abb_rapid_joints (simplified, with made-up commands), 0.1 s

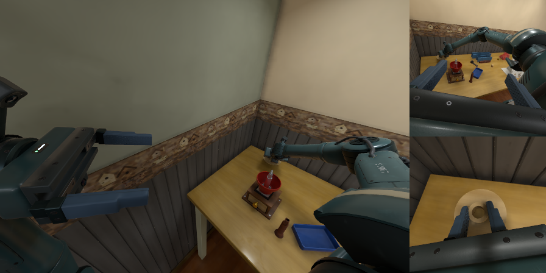R joints 71 67 -109 62 -136 32 86, 515 -662 63, 45 -51 -73, -75 -66 0, 33. L joints 40 -8 -6 133 87 -105 172, 290 -14 468, -14 -97 -22, -99 15 -2, 110. Torso joints 465. Base. Camera 111 -37 613, 77 -34 -54, -41 -91 0
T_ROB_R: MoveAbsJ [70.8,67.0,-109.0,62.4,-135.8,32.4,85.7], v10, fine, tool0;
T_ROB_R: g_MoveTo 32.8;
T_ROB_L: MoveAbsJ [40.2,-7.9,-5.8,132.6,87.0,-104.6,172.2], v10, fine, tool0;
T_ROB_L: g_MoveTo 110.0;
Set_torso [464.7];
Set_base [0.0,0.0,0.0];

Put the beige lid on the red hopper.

T_ROB_R: MoveAbsJ [76.3,70.0,-106.7,74.0,-137.4,40.6,82.7], v500, fine, tool0;
T_ROB_R: g_MoveTo 24.2;
Set_base [-0.1,0.1,0.0];
